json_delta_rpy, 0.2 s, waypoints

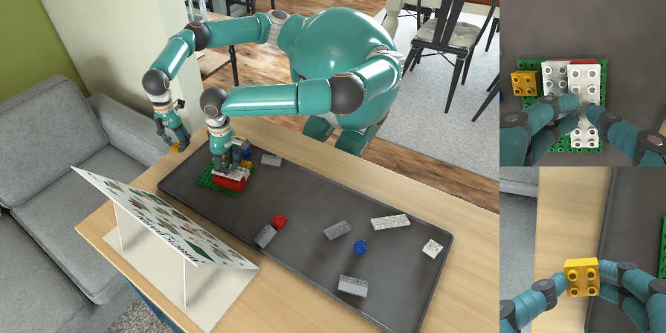R 655 -120 73, 1 0 -100, -41 91 0, 25, tips 0 -22 145, 12 20 146, -12 21 145. L 601 99 91, -2 -1 -100, 92 39 -2, 7, tips 0 12 146, 12 -12 147, -12 -12 147. Base. Camera 921 679 775, -39 -57 -72, -77 63 -8

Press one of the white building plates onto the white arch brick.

{"right": {"grip": 0.08, "thumb": {"thumb_x": 0.0, "thumb_y": 31.3, "thumb_z": -15.4}, "index": {"index_x": 0.0, "index_y": -26.2, "index_z": -11.7}, "middle": {"middle_x": 0.0, "middle_y": -23.3, "middle_z": -9.2}}, "left": {"position": {"x": 0.0, "y": 0.4, "z": -7.8}, "rotation": {"roll": -0.1, "pitch": 0.3, "yaw": -0.4}, "grip": 0.00, "thumb": {"thumb_x": 0.0, "thumb_y": -12.7, "thumb_z": -5.8}, "index": {"index_x": 0.0, "index_y": 9.8, "index_z": -4.0}, "middle": {"middle_x": 0.0, "middle_y": 11.4, "middle_z": -4.7}}, "base": {"forward": 0.1, "left": -0.1, "turn_left": 0.0}}
